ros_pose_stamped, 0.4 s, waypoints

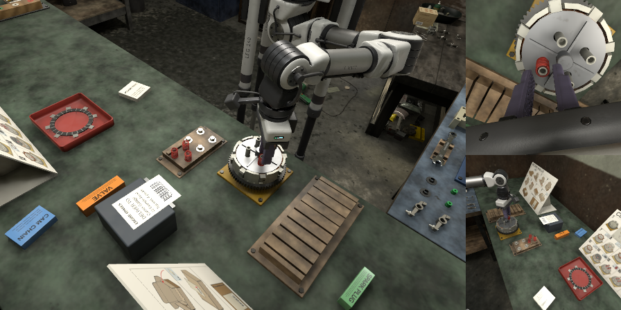R 723 85 109, 0 0 -100, -90 -44 0, 24. Base. Camera 1192 152 610, -64 -20 -74, -36 93 7
pose: {position: {x: 0.7229, y: 0.0850, z: 0.1088}, orientation: {x: 0.850, y: -0.527, z: 0.000, w: 0.001}}
gripper: {position: 0.0241}
base: {forward: 0.0000, left: 0.0000, turn_left: 0.000}

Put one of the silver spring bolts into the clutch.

pose: {position: {x: 0.6971, y: 0.0251, z: 0.1326}, orientation: {x: 0.951, y: -0.309, z: 0.000, w: 0.001}}
base: {forward: -0.0002, left: 0.0001, turn_left: 0.000}
